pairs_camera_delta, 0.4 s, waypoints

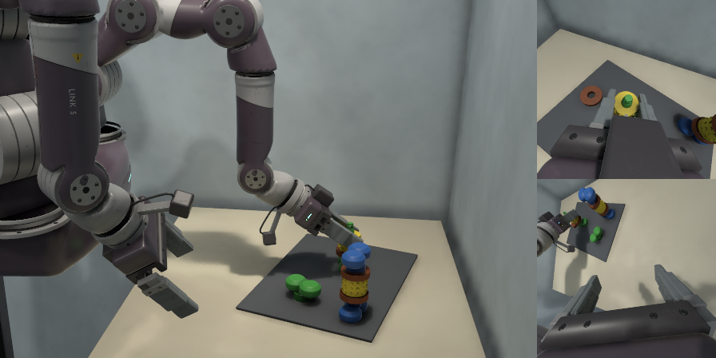R -117 133 894, 47 59 66, 14 68 -72, 94. L 157 110 1235, 81 54 23, 4 33 -94, 39. Base. Camera 587, 1 -94 -33

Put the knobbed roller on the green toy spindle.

R: position x=+0 y=+0 z=+0 rotation rx=+0.0 ry=+0.0 rz=-0.1 | L: position x=-1 y=+0 z=+1 rotation rx=+0.0 ry=+0.0 rz=+0.1 grip=+25 | base forward=+0 left=+0 turn_left=+0.0
